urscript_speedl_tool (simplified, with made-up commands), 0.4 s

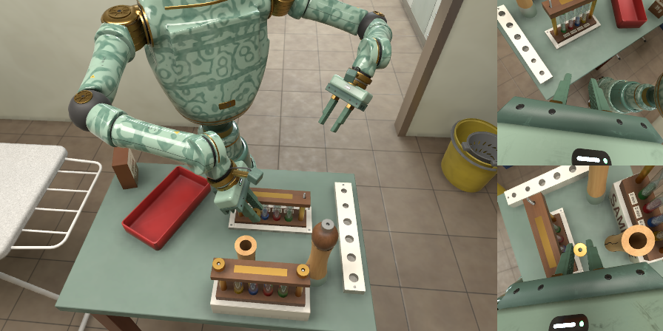R -3 678 454, 48 87 -11, -21 -1 -98, 23. L 202 635 710, -50 77 -41, -63 0 77, 33. Base. Camera 808, -2 75 66, 100 3 0

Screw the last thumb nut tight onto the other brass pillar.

right: speedl(in_tool([0.182, -0.107, -0.021, 0.12, 0.00, -0.19]), a=5)
right: rq_move(207)
left: speedl(in_tool([0.000, 0.000, 0.000, 0.00, 0.00, 0.00]), a=5)
left: rq_move(178)
set_base([0.000, 0.000, 0.000])
